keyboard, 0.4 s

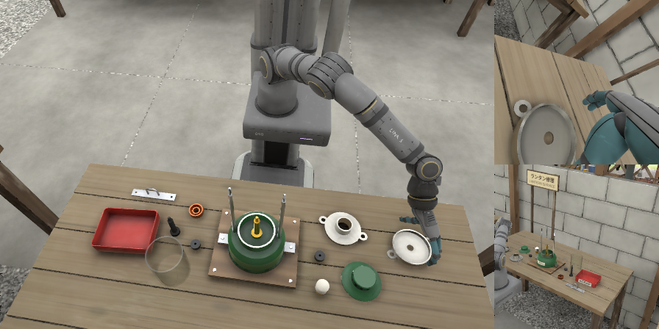R 431 820 356, -13 99 -6, 30 -2 -95, 81, tips 12 -25 95, 18 103 95, 3 104 96. Base. Camera 868, -2 80 60, 100 2 0

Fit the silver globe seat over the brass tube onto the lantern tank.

> d1 f4
